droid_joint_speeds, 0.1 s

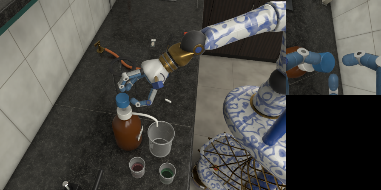R joints -77 15 -6 88 12 20 44, 255 628 310, 22 81 -54, 88 7 47, 39, tips 0 -31 133, 22 13 133, -23 13 133. Torso joints 506. Camera -149 806 828, 55 -33 -77, -54 -84 -3

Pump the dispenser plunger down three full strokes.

[-0.03, 0.18, -0.06, -0.25, 0.02, -0.14, 0.21, 0.78, 0.000, 0.000, 0.000, -0.019, 0.001, 0.000, 0.011, -0.006, -0.001, 0.000]
